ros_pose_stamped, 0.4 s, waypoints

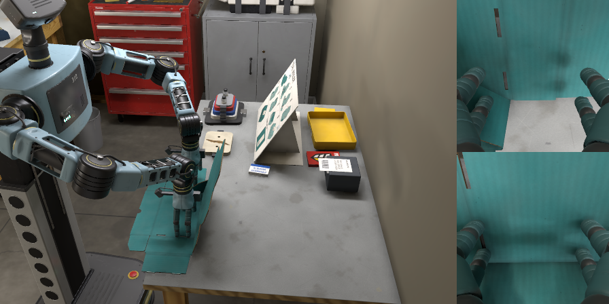R 471 -55 815, 0 0 -100, -11 99 0, 101, tips 19 -59 131, 19 59 131, -19 59 131, -19 -59 131. L 443 136 845, 0 0 -100, -10 99 0, 100, tips 19 58 131, 19 -58 131, -19 -55 132, -19 58 131. Base. Camera 824 -1050 1826, -17 80 -58, 98 20 -1
right_pose: {position: {x: 0.4708, y: -0.0552, z: 0.8152}, orientation: {x: -0.056, y: 0.998, z: -0.001, w: 0.000}}
right_gripper: {position: 0.1012}
right_thumb: {thumb_x: 0.0185, thumb_y: -0.0588, thumb_z: 0.1311}
right_index: {index_x: 0.0186, index_y: 0.0586, index_z: 0.1307}
right_middle: {middle_x: -0.0186, middle_y: 0.0586, middle_z: 0.1306}
right_ring: {ring_x: -0.0186, ring_y: -0.0587, ring_z: 0.1311}
left_pose: {position: {x: 0.4430, y: 0.1357, z: 0.8448}, orientation: {x: 0.052, y: -0.999, z: -0.002, w: 0.002}}
left_gripper: {position: 0.0998}
left_thumb: {thumb_x: 0.0186, thumb_y: 0.0580, thumb_z: 0.1311}
left_index: {index_x: 0.0186, index_y: -0.0580, index_z: 0.1311}
left_middle: {middle_x: -0.0186, middle_y: -0.0553, middle_z: 0.1317}
left_ring: {ring_x: -0.0186, ring_y: 0.0584, ring_z: 0.1311}
base: {forward: 0.0000, left: 0.0000, turn_left: 0.000}

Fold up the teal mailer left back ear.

right_pose: {position: {x: 0.4728, y: -0.0563, z: 0.8088}, orientation: {x: -0.056, y: 0.998, z: 0.002, w: 0.001}}
right_gripper: {position: 0.0862}
right_thumb: {thumb_x: 0.0179, thumb_y: -0.0566, thumb_z: 0.1319}
right_index: {index_x: 0.0186, index_y: 0.0567, index_z: 0.1317}
right_middle: {middle_x: -0.0186, middle_y: 0.0573, middle_z: 0.1313}
right_ring: {ring_x: -0.0186, ring_y: -0.0563, ring_z: 0.1319}
left_pose: {position: {x: 0.4556, y: 0.1146, z: 0.8402}, orientation: {x: 0.052, y: -0.999, z: -0.001, w: 0.002}}
left_gripper: {position: 0.1002}
left_thumb: {thumb_x: 0.0186, thumb_y: 0.0578, thumb_z: 0.1311}
left_index: {index_x: 0.0186, index_y: -0.0590, index_z: 0.1312}
left_middle: {middle_x: -0.0186, middle_y: -0.0603, middle_z: 0.1303}
left_ring: {ring_x: -0.0186, ring_y: 0.0592, ring_z: 0.1309}
base: {forward: 0.0000, left: -0.0001, turn_left: 0.000}
